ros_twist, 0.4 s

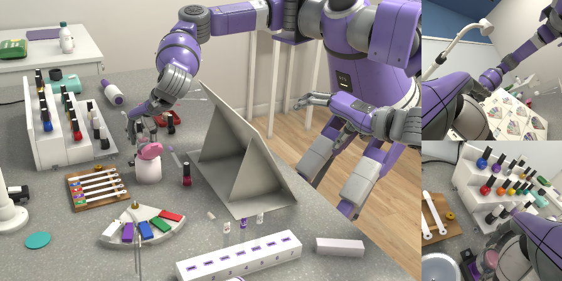R 618 -206 63, 0 -1 -100, 34 -94 0, 42, tips 14 18 124, 25 74 125, 6 75 126, -10 42 57. L 385 192 209, 5 -69 -73, -22 70 -68, 96, tips 15 12 123, 21 -106 124, 4 -106 125, -13 -107 122. Base. Camera 1066 690 613, -53 -70 -48, -80 60 1

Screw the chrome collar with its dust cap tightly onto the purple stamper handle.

right_twist: {linear: {x: 0.000, y: 0.002, z: -0.001}, angular: {x: 0.02, y: 0.01, z: 2.05}}
right_gripper: {position: 0.049}
right_thumb: {thumb_x: 0.000, thumb_y: -0.002, thumb_z: 0.000}
right_index: {index_x: -0.002, index_y: 0.004, index_z: 0.000}
right_middle: {middle_x: 0.000, middle_y: 0.003, middle_z: 0.000}
right_ring: {ring_x: 0.000, ring_y: -0.004, ring_z: 0.018}
left_twist: {linear: {x: 0.000, y: 0.000, z: 0.000}, angular: {x: 0.00, y: 0.00, z: 0.00}}
left_gripper: {position: 0.096}
left_thumb: {thumb_x: 0.000, thumb_y: 0.000, thumb_z: 0.000}
left_index: {index_x: 0.000, index_y: 0.000, index_z: 0.000}
left_middle: {middle_x: 0.000, middle_y: 0.000, middle_z: 0.000}
left_ring: {ring_x: 0.000, ring_y: 0.000, ring_z: 0.000}
cmd_vel: {linear: {x: 0.000, y: 0.000}, angular: {z: 0.000}}
